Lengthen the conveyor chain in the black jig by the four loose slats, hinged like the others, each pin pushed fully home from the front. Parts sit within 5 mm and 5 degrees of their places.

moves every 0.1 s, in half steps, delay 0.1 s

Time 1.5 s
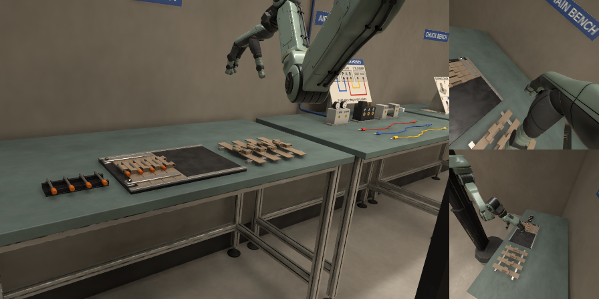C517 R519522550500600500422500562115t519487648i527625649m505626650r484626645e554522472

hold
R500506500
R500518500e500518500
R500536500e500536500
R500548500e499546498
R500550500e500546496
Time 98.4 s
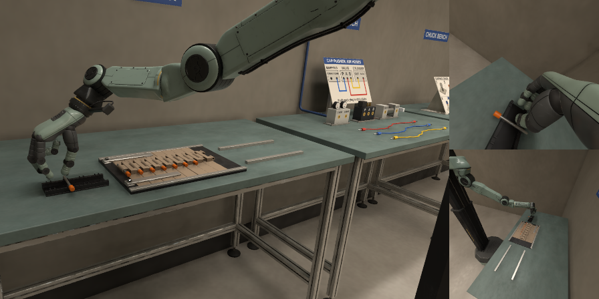C517 R394586456498600498418497443019t519537649i530575650m508575650r487548580e491513437

R521512516
R524520517
R520524513
R510524506
R503524501
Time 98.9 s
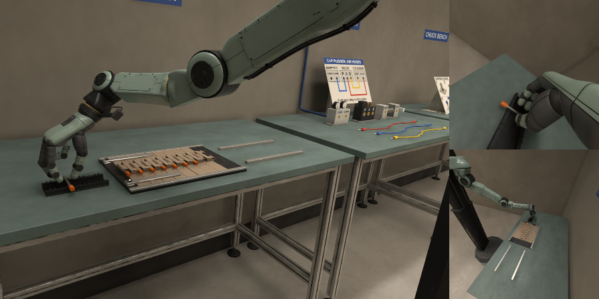C517 R399591460497600498418497443019t519537649i530575650m508575650r487548580e494516439

R500518500
R500510500
hold
hold
hold
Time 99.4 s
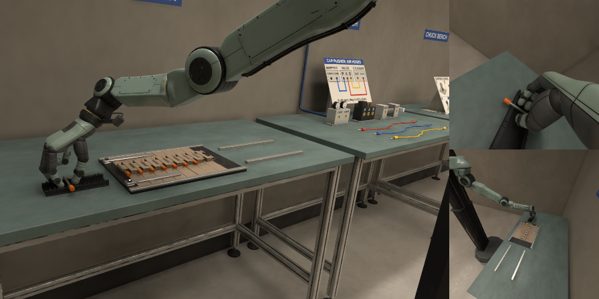C517 R399594460498600498418497443019t519537649i530575650m508575650r487548580e493515439

hold
Rt500503500i500496500m500496500
Rt500505500i500495500m500495500
Ri500495500m500495500
Rt500504500i500494500m500494500
Rt500504500i500494500m500494500
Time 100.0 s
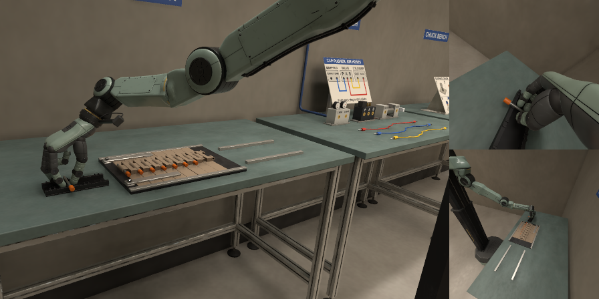C517 R399594460498600498418497443008t519542649i530569650m508569650r487548580e493515439

Rt500504500i500494500m500494500
Rt500502500i500495500m500495500
Rt500503499i500498499m499498499r500500499
Rt501508497i499497498m499498497r500501497
Rt501511496i499496497m499496497r500500496
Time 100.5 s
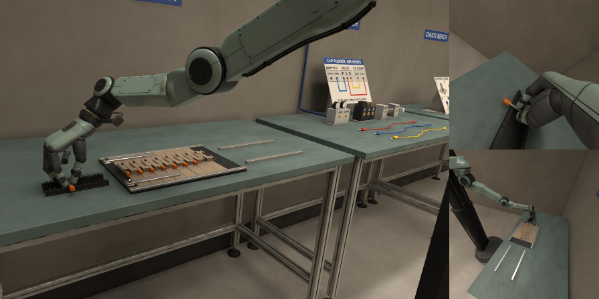C517 R399594459498600498418497443003t519543649i531565650m508565650r487548579e493515439

R500498500i499496498r500500496
R500494500i499495498m500495498r500500497
R500488500r500500497
R502482499r500500497
R500478500r500501497
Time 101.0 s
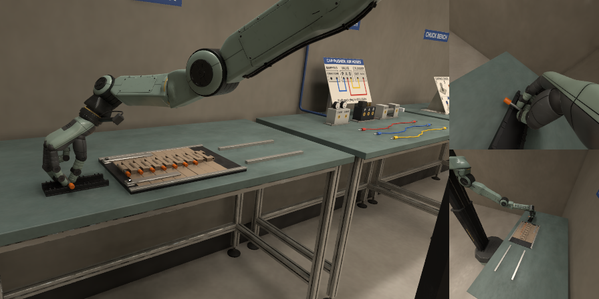C517 R399591459497600498418497443002t519545648i531565650m508566650r487548573e494516439

R500482500r500501497
R500490500
Rr500501497
R500498500
hold
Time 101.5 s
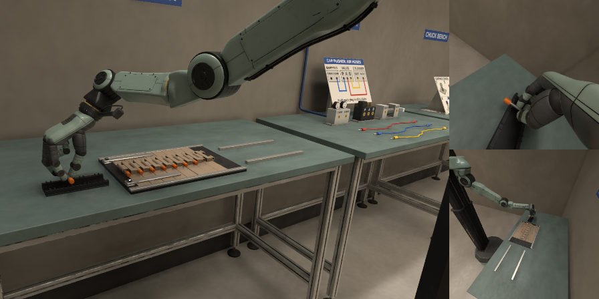C517 R399589460497600498418497443002t519545648i531565650m508566650r487550569e495517438

Rr500502499
R500496500
R500484500e502488499
R500468500e502472499
R500452500e502464499
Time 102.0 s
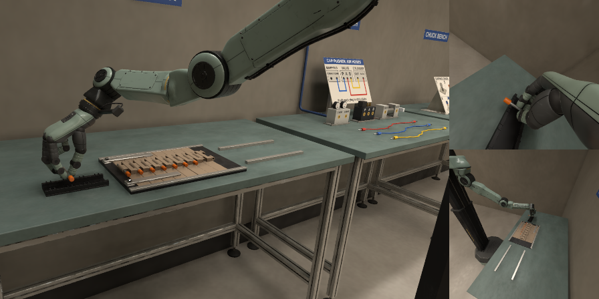C517 R399585460497600498418497443002t519545648i531565650m508566650r487552567e495515438

R502450499e502464499
R502458499e502462499
R500462500e500460500
R498464501e500460500
R498462501e500462500
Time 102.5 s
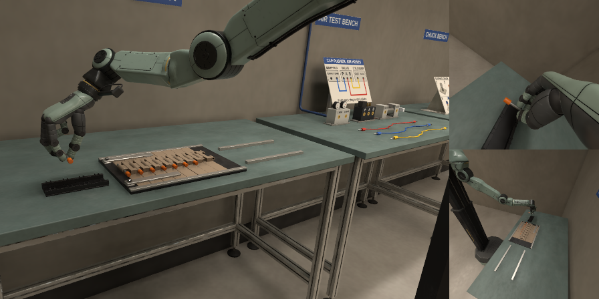C517 R399573460497600498418497443002t519545648i531565650m508566650r487552567e495504438

R500468500e500462500
R500480500e498464501
Re500480500
hold
R500502500
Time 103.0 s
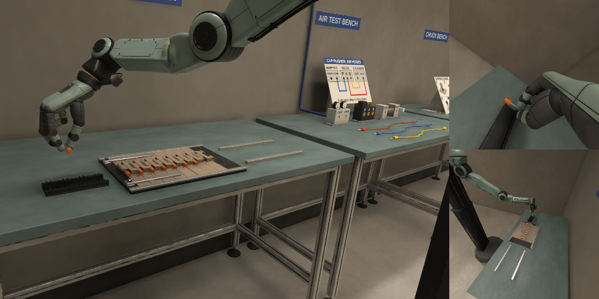C517 R399569459498600498418497443002t519545648i531565650m508566650r487552567e495497438

hold
hold
R517500507
R537504517
R561510530497500499500
R580512541496500497500
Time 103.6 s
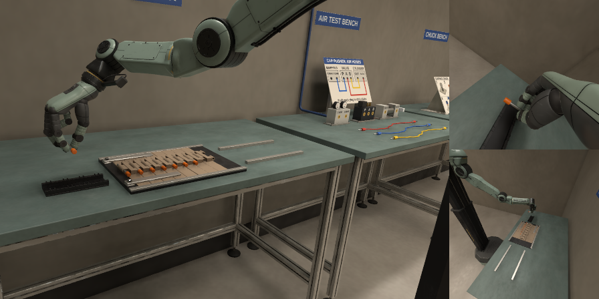C517 R404570462497600498418497443002t519545648i531565650m508566650r487552567e501504439

R589512545
R592514546496500497500
R592514546496500495500
R592514546496500493500
R592514546496498493500
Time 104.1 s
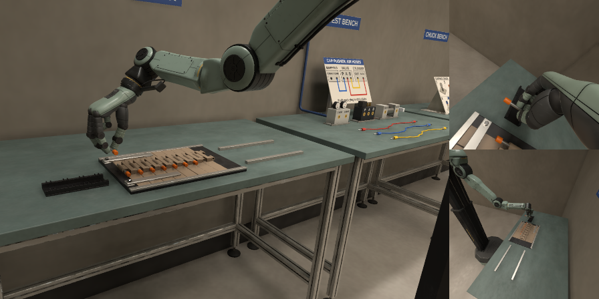C517 R429573474499600495418497443002t519545648i531565650m508566650r487552567e516514441

R592514546496498495500
R592512546496500495500
R592512546495500494500
R592512546
R592514546497500495500
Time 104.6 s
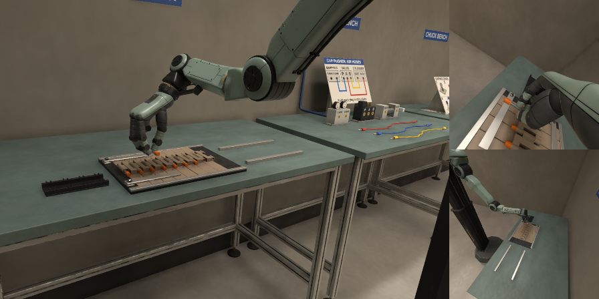C517 R454577487503600492418498443002t519545648i531565650m508566650r487552567e528518446

R592514546496500493500
R590514547
R590512547497500495500
R592514546496500495500
R589518545496500495500
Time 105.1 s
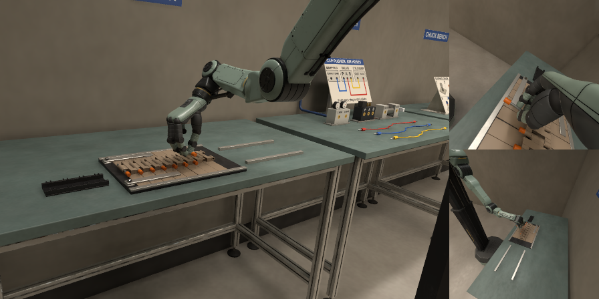C517 R479580500507599489418499443002t519545648i531565650m508566650r487552567e538517452

R586528543
R562538532500498496500
R529548515
R505538502
R497516499
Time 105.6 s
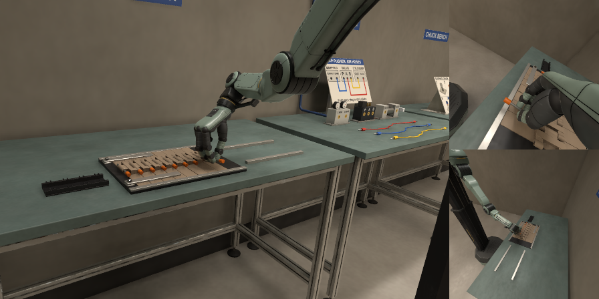C517 R496589508509599487418500442002t519545648i531565650m508566650r487552567e542514458

hold
hold
hold
R495500504
R493500508
